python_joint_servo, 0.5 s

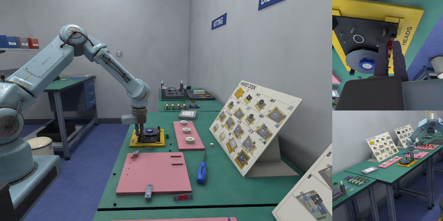R joints 23 49 -52 111 38 56 41, 312 -407 871, 0 0 -100, -33 94 0, 8. Torso joints 502. Base. Camera -508 -496 1219, 96 -3 -29, -3 -100 0
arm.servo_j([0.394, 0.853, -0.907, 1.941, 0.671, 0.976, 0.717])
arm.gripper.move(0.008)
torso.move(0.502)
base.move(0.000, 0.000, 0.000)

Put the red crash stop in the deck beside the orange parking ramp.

arm.servo_j([0.399, 0.861, -0.899, 1.941, 0.688, 0.964, 0.713])
arm.gripper.move(0.000)
